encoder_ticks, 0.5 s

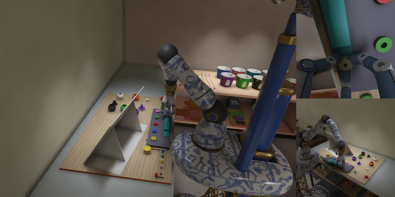R joints 19 47 -51 118 55 45 -66, 262 -344 56, 0 2 -100, 77 -64 -2, 20, tips 0 -17 146, 15 8 146, -16 10 145. Torso joints 556. Base. Camera 289 825 787, 8 -88 -47, -99 -12 6
2264,2584,1467,3388,2674,2555,1301,20,0,-17,146,15,8,146,-16,10,145,556,0,0,2048

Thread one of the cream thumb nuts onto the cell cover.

2201,2667,1362,3386,2778,2648,1912,5,0,-9,142,5,2,141,-7,2,141,556,0,0,2048
